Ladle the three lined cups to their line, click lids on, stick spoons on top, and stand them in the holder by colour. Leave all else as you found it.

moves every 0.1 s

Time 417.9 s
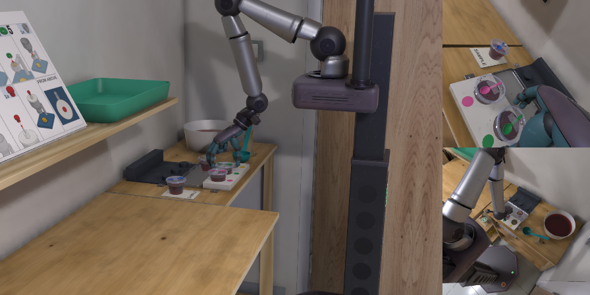C515 R506646738499600501402500482075t515502625i524591626m506592626r490541563l479539557e510510745

R499485504r500500502
R495482510r500500502l500500502
R488482519r500500502
R480485530
R473491539499500500500
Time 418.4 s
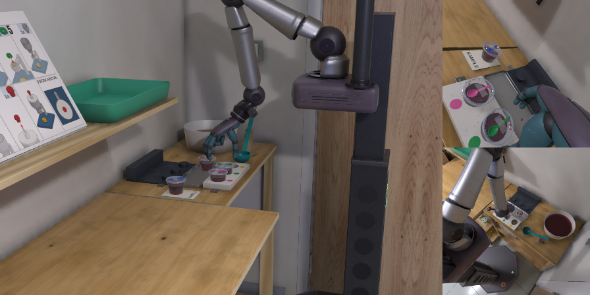C515 R502640742499600501402500482075t515502625i524591626m506592626r490541565l478539559e514502748

R470495545
R470497545
R474498540
R481499530
R488499520
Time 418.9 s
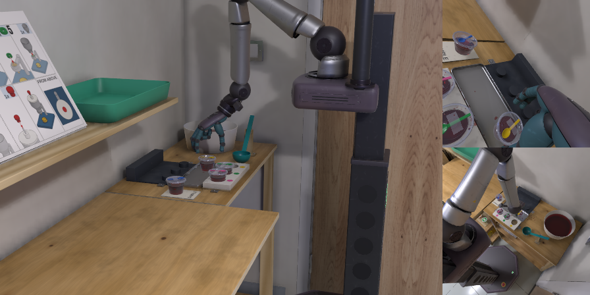C515 R491639759500600500402500482075t515502625i524591626m506592626r490541566l478539559e519500760

hold
hold
R500499501
hold
hold
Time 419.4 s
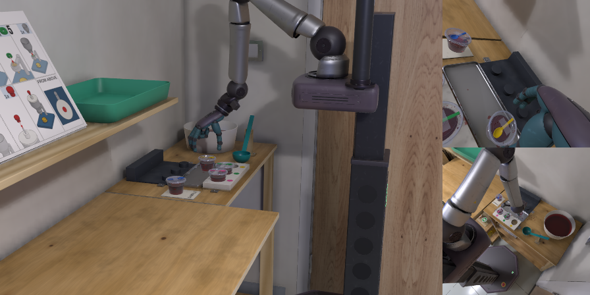C515 R489638761500600500402500482075t515502625i524591626m506592626r490541566l478539559e520500761

hold
hold
R501500499
hold
hold
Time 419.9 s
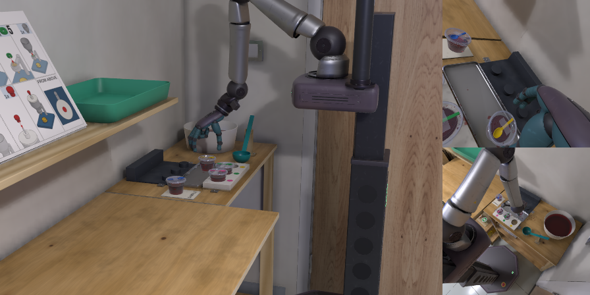C515 R489639761500600500402500482075t515502625i524591626m506592626r490541566l478539559e520500761

R501500499
hold
hold
hold
R501502500t500503500i500499500m500499500
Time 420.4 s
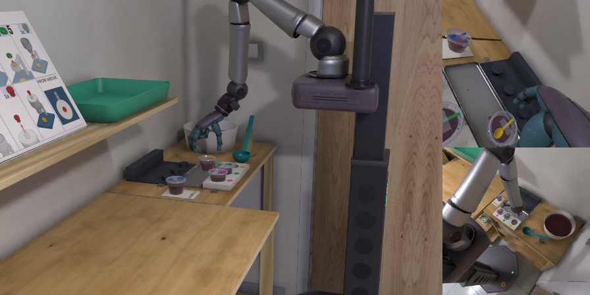C515 R489639761500600500402500482075t515502625i524591626m506592626r490541566l478539559e520500761

R501506500t501511500i500495500m500494499r500500498l501501498
R500512500t500505500i500498500m500497499r500499500l501500500
R500516501t500498500i500501500m500501500
R500518501500500499500
R501517501r500500501
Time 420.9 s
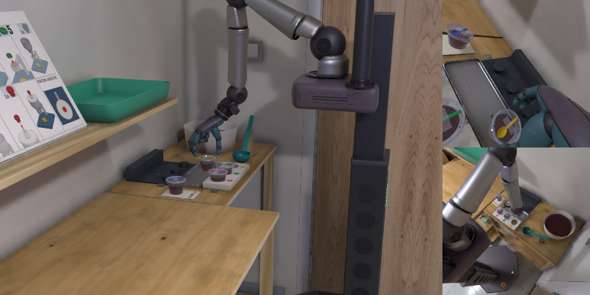C515 R489643761500600500402500482070t515505625i524590626m506590625r490540566l479539559e517504762

R501513500
R501508500
R501504500
Rm500499500
hold
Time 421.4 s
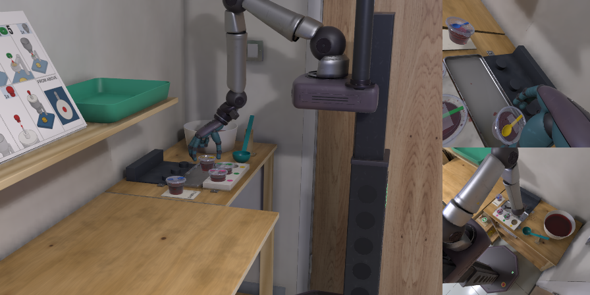C515 R489647761501600500402501482072t515503625i524590626m506591625r490540566l479539559e516508762

hold
Rt500504500i500496500m500495500
hold
Ri500496500m500495500
Rt500504500i500496500m500495500
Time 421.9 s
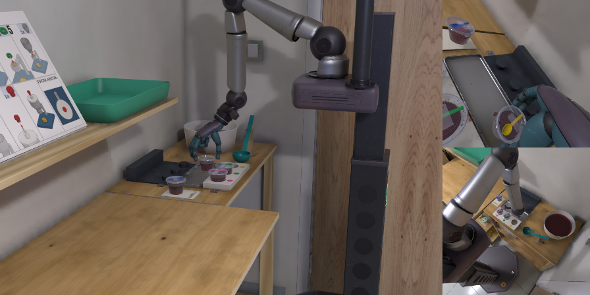C515 R489647761501600500402501482065t515506625i524587626m506586625r490540566l479539559e516508762

Ri500496500m500495500
Rt500499500i500496500m500499500
Rt500500499i500501500
Rt500505500i500499500m500498499r500500499l500501499
Rt500509500i500498500m500496499r500500497l500500497
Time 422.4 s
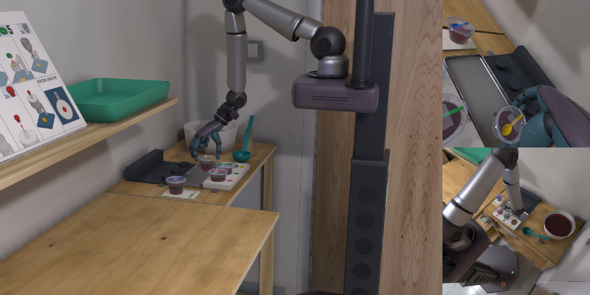C515 R489647761501600500402501482063t515506624i524584626m506584626r490540566l479539559e516508762

R501498500t500508500l501500497
R501496500i499496500m500495500r500500497l501500497
R501490500500500501500i499495500r500500497l501501497
R502485500
R507480499t500507500i500496500r500500497l500500498
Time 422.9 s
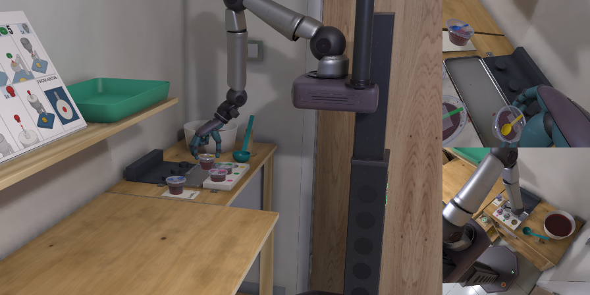C515 R489646761500600500402500482060t515508624i524583626m506583626r490540562l479540555e517506762

R513478498
R523481496r500501498l500501498
R532486495
R541493493e501496497
R545498493r500501499e498503499
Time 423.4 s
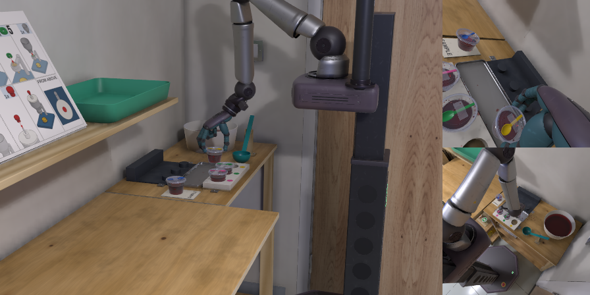C515 R498638759500600500402500482060t515508624i524583626m506582626r490541559l479541553e520500761

R542502492e496508502
R535504494e496510504
R524504496r500501499e497510505
R515504498e498508504
R507503499e498505502
